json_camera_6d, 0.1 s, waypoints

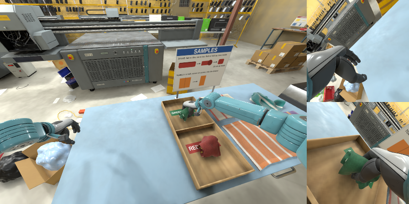R 221 84 697, 0 74 67, -51 -57 64, 10, tips 12 28 125, 21 53 125, 4 54 126. L -372 161 484, 0 74 67, 22 65 -72, 45, tips 15 -17 124, 21 -76 125, 4 -77 125. Base. Head 0 42. Camera 1383, 0 -74 -67
{"right": {"position": [0.221, 0.084, 0.697], "rotation": [-0.859, 0.343, -0.380, -0.512, -0.572, 0.641], "gripper": 0.010, "thumb": [0.012, 0.028, 0.125], "index": [0.021, 0.053, 0.125], "middle": [0.004, 0.054, 0.126]}, "left": {"position": [-0.372, 0.161, 0.484], "rotation": [0.976, -0.148, 0.160, 0.218, 0.654, -0.724], "gripper": 0.045, "thumb": [0.015, -0.017, 0.124], "index": [0.021, -0.076, 0.125], "middle": [0.004, -0.077, 0.125]}, "base": [0.000, 0.000, 0.000], "head": [-0.001, 0.735]}

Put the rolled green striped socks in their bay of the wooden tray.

{"right": {"position": [0.221, 0.085, 0.698], "rotation": [-0.860, 0.342, -0.379, -0.511, -0.573, 0.641], "gripper": 0.001, "thumb": [0.016, 0.041, 0.121], "index": [0.020, 0.047, 0.123], "middle": [0.004, 0.049, 0.124]}, "left": {"position": [-0.372, 0.161, 0.484], "rotation": [0.976, -0.146, 0.161, 0.218, 0.651, -0.727], "gripper": 0.045, "thumb": [0.015, -0.017, 0.124], "index": [0.021, -0.078, 0.125], "middle": [0.004, -0.077, 0.125]}, "base": [-0.001, 0.000, 0.000], "head": [0.016, 0.718]}
